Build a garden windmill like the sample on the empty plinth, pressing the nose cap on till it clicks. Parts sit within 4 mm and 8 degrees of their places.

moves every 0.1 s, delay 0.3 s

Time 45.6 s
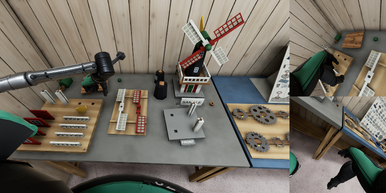C550 R615666222500600500529500596096t515488623i521606624m504606625r487607622l472604602e541586167 L448610353501600500585500448025t515481624i515425625m506457574r490459566l479461559e394553296 E517549

L445504513500487500500
L445504513500486500500
L445506513501486501500
L445508513501487501500
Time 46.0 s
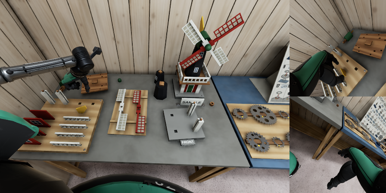C550 R615666222500600500529500596096t515488623i521606624m504606625r487607622l472604602e541587167 L421612359501600500595500468025t515481624i515425625m506457574r490459566l479461559e388547290 E517549

L447510513500488500500
L455513511500491500500
L465517508501494501500
L479520505501497501500
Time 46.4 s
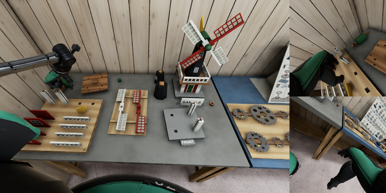C550 R615666222500600500529500596096t515488623i521606624m504606625r487607622l472604602e541587167 L398614365501600501599500487025t515481624i515425625m506457574r490459566l479461559e385545287 E517549

L491523502
L499523501
L500520500
L501511500
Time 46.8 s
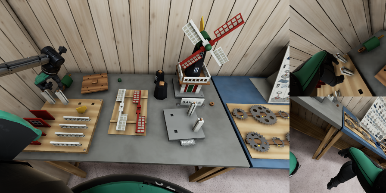C550 R615666222500600500529500596096t515488623i521606624m504606625r487607622l472604602e541587167 L382621368501600501600499497025t515481624i515425625m506457574r490459566l479461559e386547288 E517549

L501504500
hold
hold
hold
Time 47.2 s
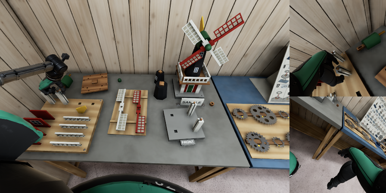C550 R615666222500600500529500596096t515488623i521606624m504606625r487607622l472604602e541587167 L381629368500600501600500497025t515481624i515425625m506457574r490459566l479461559e388551289 E517549

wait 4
L500503500t500496500i500503500
L500507501t500495500i500504500m500500499r500500499
L501506500499500500500t500499500i500501500m499500500r500501500
Lt500496500i500504500m500500501
Lt499497500m500500501
